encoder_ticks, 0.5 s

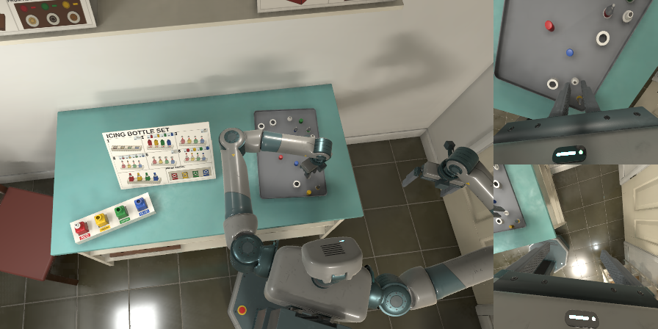R joints 115 58 -86 116 -66 107 -118, 480 -321 320, 0 0 -100, 0 -100 0, 128. L joints 81 27 -84 112 -97 95 -43, 529 69 63, 0 0 -100, 79 -61 0, 27. Torso joints 645. Base. Camera -121 212 1659, 36 8 -93, 27 -96 2
3358,2709,1075,3365,1296,3263,703,128,2966,2350,1094,3325,942,3127,1562,27,645,0,0,2048

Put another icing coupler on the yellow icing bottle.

3356,2710,1074,3367,1294,3261,703,128,2937,2354,1064,3322,902,3096,1557,27,647,0,0,2048
